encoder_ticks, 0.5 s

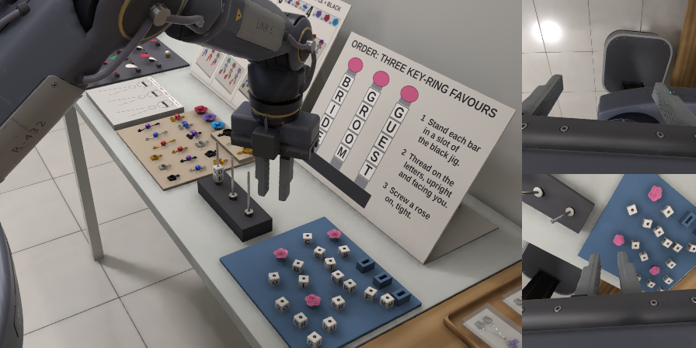R joints -15 52 9 77 -29 61 -6, 540 -40 127, 0 1 -100, 69 -72 0, 20. L joints -15 -10 -2 132 -22 64 24, 261 217 230, 0 0 -100, 0 -100 0, 110. Torso joints 530. Base. Camera 230 -654 615, 35 75 -56, 91 -42 0
1881,2644,2149,2926,1715,2747,1974,20,1875,1933,2023,3552,1796,2781,2319,110,530,0,0,2048

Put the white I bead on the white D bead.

2014,2664,2154,2978,1652,2651,1734,20,1875,1933,2023,3552,1796,2782,2320,110,530,0,0,2048
